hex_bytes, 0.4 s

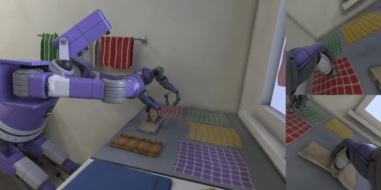R 79 348 978, 1 100 7, 96 1 -27, 17, tips 15 31 124, 21 63 126, 4 63 125, -12 64 121. L 204 294 1156, 0 100 0, -99 0 11, 30, tips 15 -24 124, 21 -69 126, 4 -69 125, -13 -69 122. Base. Camera 1157, 1 21 98, 100 -6 0

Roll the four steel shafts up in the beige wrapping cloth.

7FE835805800800800CCA800800800800800800800800800800800800800800800800800800AFE800800800800800800800800800800800800800800800
